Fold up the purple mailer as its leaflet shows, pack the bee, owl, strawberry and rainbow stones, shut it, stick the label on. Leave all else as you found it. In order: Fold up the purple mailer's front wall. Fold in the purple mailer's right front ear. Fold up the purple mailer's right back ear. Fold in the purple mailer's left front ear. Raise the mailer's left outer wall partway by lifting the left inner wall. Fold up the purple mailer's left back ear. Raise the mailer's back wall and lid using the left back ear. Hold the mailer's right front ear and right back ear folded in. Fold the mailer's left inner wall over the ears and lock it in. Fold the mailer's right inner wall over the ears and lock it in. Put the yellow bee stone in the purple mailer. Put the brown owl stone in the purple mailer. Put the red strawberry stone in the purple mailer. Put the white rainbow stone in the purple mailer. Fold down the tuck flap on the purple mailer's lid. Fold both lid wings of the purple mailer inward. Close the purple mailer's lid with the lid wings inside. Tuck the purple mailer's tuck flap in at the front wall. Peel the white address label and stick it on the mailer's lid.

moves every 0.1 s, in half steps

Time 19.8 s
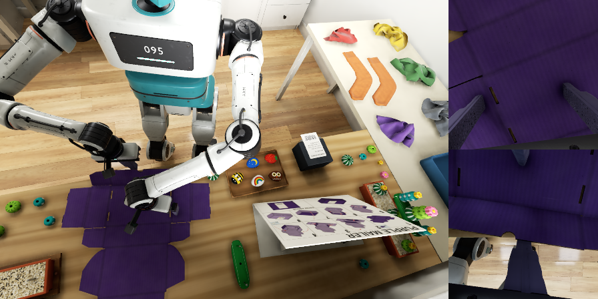C565 R435692311510599502401510494000e357624333 L459703277500600499401500516128e524613307

R502480431496502470500
R501494432493500472500
R501502432488500476500
R500514440486500480500
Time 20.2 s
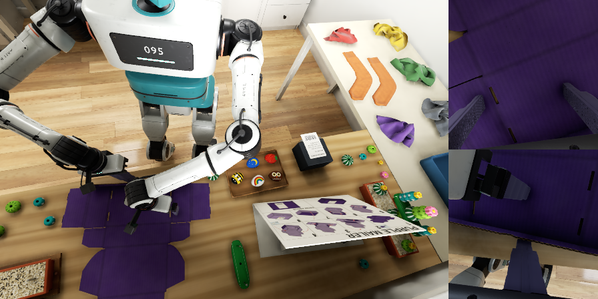C565 R435691298530595497405529493000e351624338 L459703277500600499401500516128e524613307

R498520454486500486500
R491510502496500495500
R480498548508502504500
R456502560512502511500
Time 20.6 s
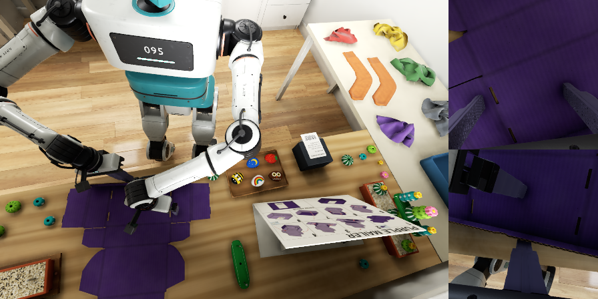C565 R432692302531595497405531494000e348625343 L459703277500600499401500516128e524613307

R430512550512500514500
R409514531507500512500e459474547
R397510513504500507500
R393508500
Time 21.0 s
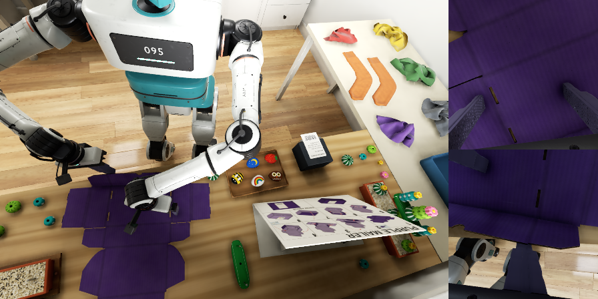C565 R412694308524597501403524495000e339621353 L459703277500600499401500516128e524613307

R400508492500500497500
R440504493
R479502497
hold
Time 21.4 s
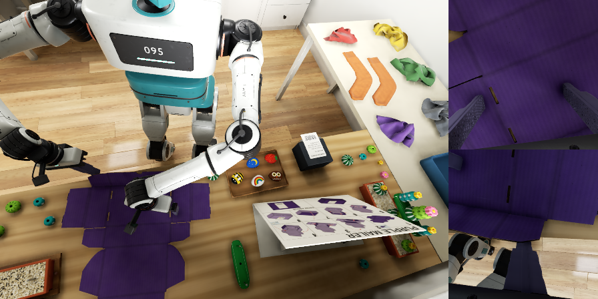C565 R401695307526597501404526495000e335618362 L459703277500600499401500516128e524613307

R500502497
hold
hold
R502504496
R501504494
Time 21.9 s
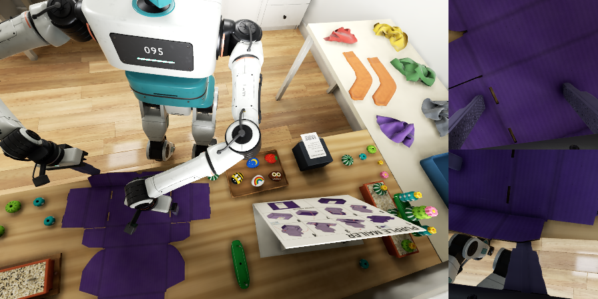C565 R402695307526597501404526495000e335618361 L459703277500600499401500516128e524613307

hold
R500504497
hold
hold
hold
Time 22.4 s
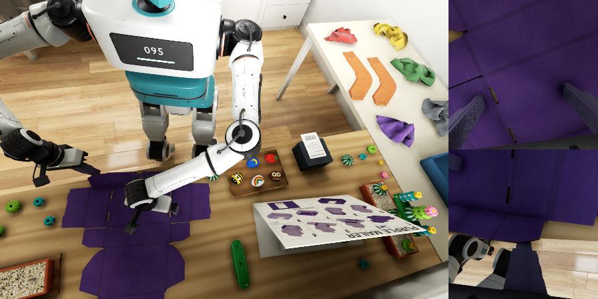C565 R402695306526597501404526495000e335618361 L459703277500600499401500516128e524613307

R499502467
R497502437
R503502425
R514502429
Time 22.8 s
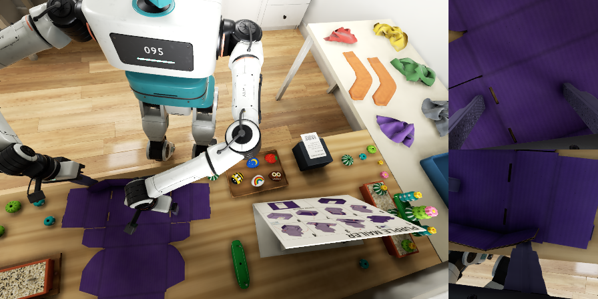C565 R402695295526597501404526494000e339620354 L459703277500600499401500516128e524613307

R531502438500498500500
R547502450e538506445
R559506471
R566508492
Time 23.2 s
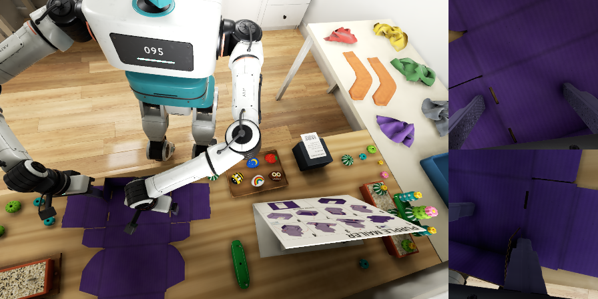C565 R413696286526597502404526494000e347622343 L459703277500600499401500516128e524613307

R564516514500502500500
R557522528
R544524537
R528520531
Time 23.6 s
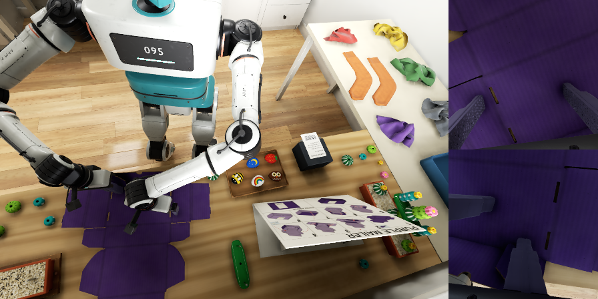C565 R424700293526597501403526494000e350625340 L459703277500600499401500516128e524613307

R501508492500500497500
R477496444
R459490417501500502500
R450490412501500507500e526482465
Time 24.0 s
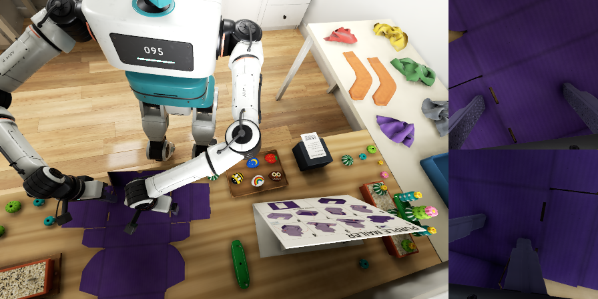C565 R419699281525597502403525494000e353625337 L459703277500600499401500516128e524613307

R443494412499500511500
R437498415498500517500
R432502421498500520500
R430506425498500523500
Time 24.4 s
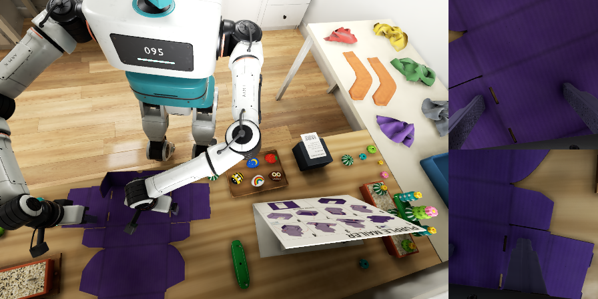C565 R405698264513599501401513494000e360622329 L459703277500600499401500516128e524613307

R430510428498500523500
R435514434498500523500
R456526456497500515500
R481534480499500508500
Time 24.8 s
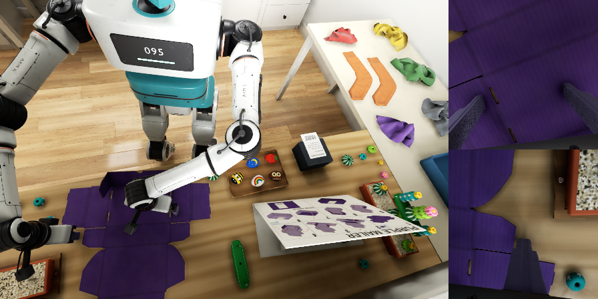C565 R394701252501600500400501494000e371621323 L459703277500600499401500516128e524613307

R495528494
R502512496498500501500
hold
R499504498
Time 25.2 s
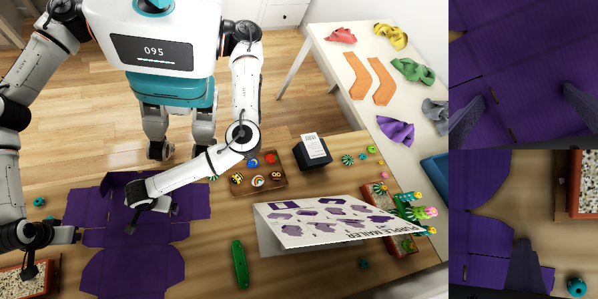C565 R394704252500600500400500494000e372623322 L459703277500600499401500516128e524613307

hold
hold
R497504500
hold
R497506500
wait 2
R506506498
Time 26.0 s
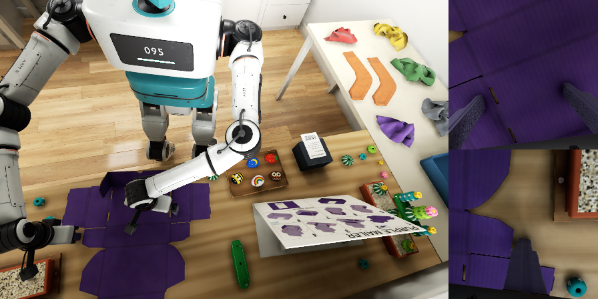C565 R394704252500600500400500494000e372623323 L459703277500600499401500516128e524613307

R514504498
R519496497
R514486498
R509474498e494480499
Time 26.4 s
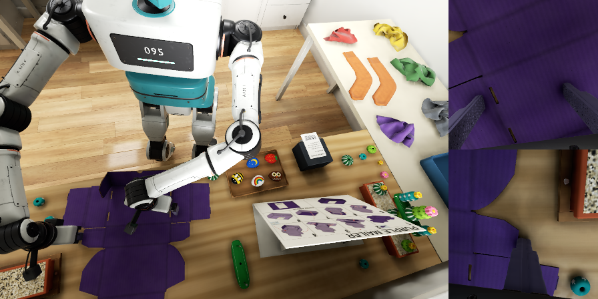C565 R396702252499600500400499494000e372622322 L459703277500600499401500516128e524613307

R514468498500500497500
R524466498501500492500
R533466499501500486500
R547470500502498480500
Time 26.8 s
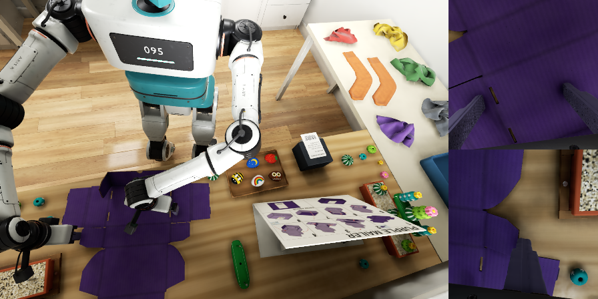C565 R399694252503600500400503495000e371618322 L459703277500600499401500516128e524613307

R560480500501498476500
R571496501501498473500
R577516501501498470500
R577538501503498472500
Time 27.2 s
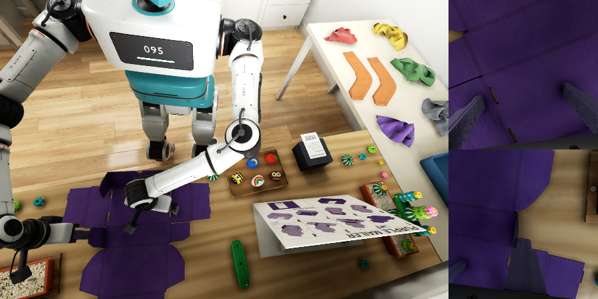C565 R411691253521598501402521494000e371620322 L459703277500600499401500516128e524613307

R561526498501500479500 L502526506
R552526501500500487500
R541532499
R531538500
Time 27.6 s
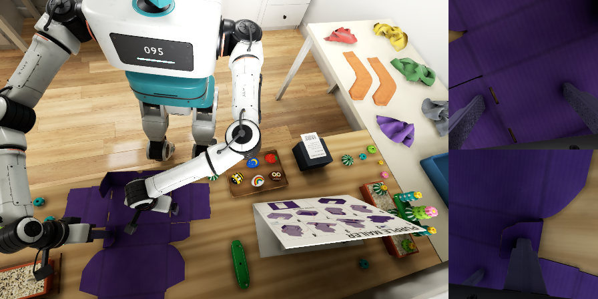C565 R422697254531595502405531494000e375625322 L459703277500600499401500516128e524613307

R520534502 L504522505502502499485
R499504511e484496506 L506506498502490499500
R484474524500500503530 L512484493503476500462
R485470538500500513500 L519462495501468502500
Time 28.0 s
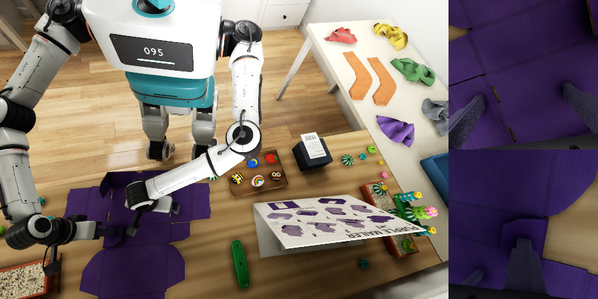C565 R423698256530595501405530494000e372625323 L460702276500600501400500508128e525612306

R501480548499500521540 L524444506498470504460e541460497
R510494549499500524540 L537448532498482507460e565456500
R509502545499500521540 L546454555501494510460
R506506539500500518540 L548458567502500512460
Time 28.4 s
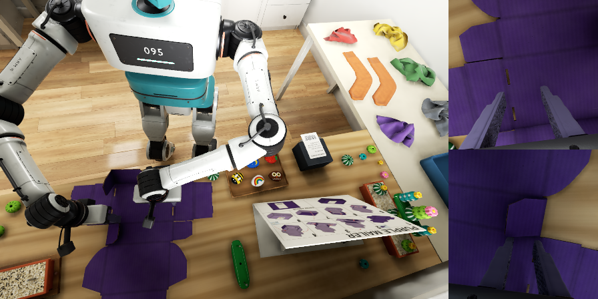C565 R424696266514599500401514494040e367622325 L467691282495600499400495494048e539604307

R503512534501500517540 L548460570502500512460
R501516533500500516540 L546464574500500513472
R500518531500500513540 L541470580500500513500
R499526521502500509528 L529484588502500512500
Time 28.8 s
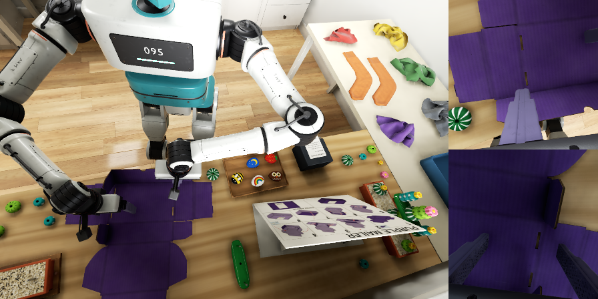C565 R424699274502600499400502494120e368622325 L477683298485599498401485494000e559599314

R500534513501498504500 L517500592502502512500
R501536507 L513522581501502510500
R499532506500500500500 L509540560501500510500e528524515
R499532506 L506558529502500509500e517530512
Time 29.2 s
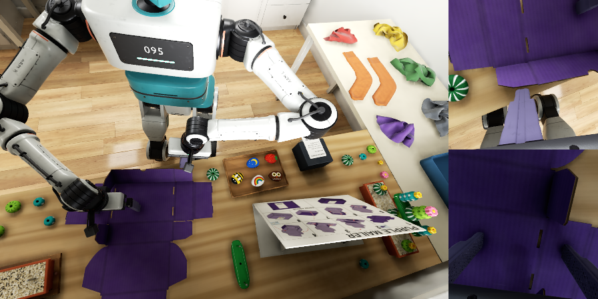C565 R424703275500600499400500494128e368624325 L480686316477597498403477494000e568603319

Re502504499 L504566502502500506500
L502544493
hold
hold
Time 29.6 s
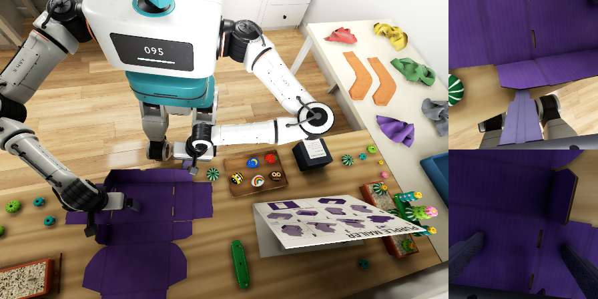C565 R424703275500600499400500494128e368623325 L481695316474597498404474494000e569607319

hold
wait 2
L499502496
L498502494
hold
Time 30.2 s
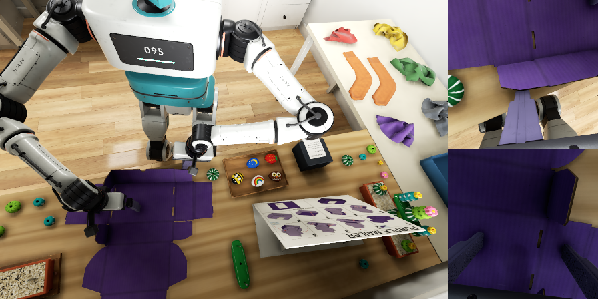C565 R424703275500600499400500494128e368623325 L480695316474597498404474494000e569607319

hold
hold
L507500471
L515500446500502500500
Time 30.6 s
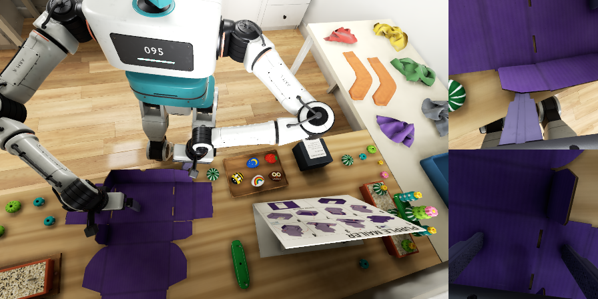C565 R424703275500600499400500494128e368623325 L481695312474597498404474494000e570607320

L516502432
L511504431
L497502434
L480502439500500500500
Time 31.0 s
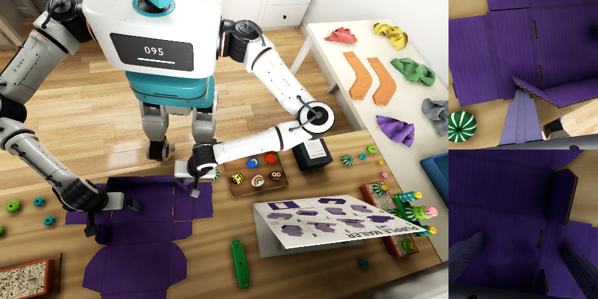C565 R424703275500600499400500494128e368623325 L482695299474597499404474495000e569607319

L462502448
L450504461
L441506479
L439510496
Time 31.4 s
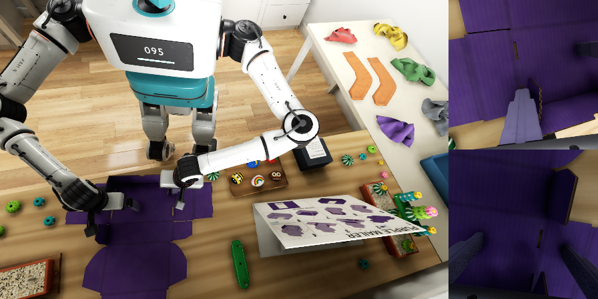C565 R424703275500600499400500494128e368623325 L471696292474597499403474495000e559608314

L442516512
L448520525
L460522533
L475518526
